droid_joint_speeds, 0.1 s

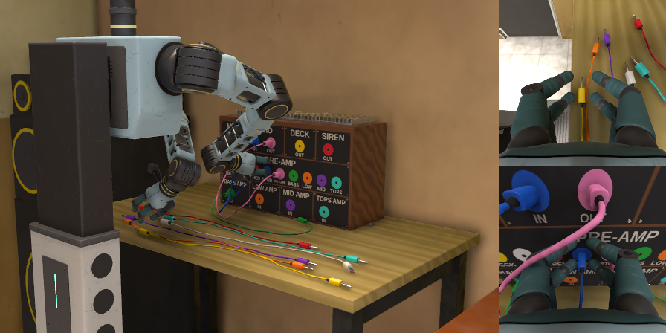R joints 78 2 -126 83 0 -81 -143, 586 17 156, 97 0 -23, 0 -100 0, 13, tips 19 -16 130, 19 13 130, -19 16 130, -19 -17 130. L joints 71 -8 -130 101 86 -105 -60, 198 120 64, 2 78 -63, 100 -2 0, 24, tips 19 20 131, 19 -21 131, -19 -20 131, -19 20 131. Torso joints 782. Base. Camera -915 -1268 511, 73 66 -18, 67 -75 0

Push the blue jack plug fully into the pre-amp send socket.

[0.08, 0.09, 0.10, 0.25, 0.15, -0.04, -0.06, 0.78, 0.000, 0.000, 0.000, 0.000, 0.000, 0.000, 0.000, -0.018, -0.003, 0.000, 0.010, 0.002, 0.00, 0.01, 0.01, 0.02, 0.01, 0.00, 0.00, 0.78, 0.000, 0.000, 0.000, 0.000, 0.000, 0.000, 0.000, 0.000, 0.000, 0.000, 0.000, 0.000, 0.000, 0.000, 0.000, 0.00]
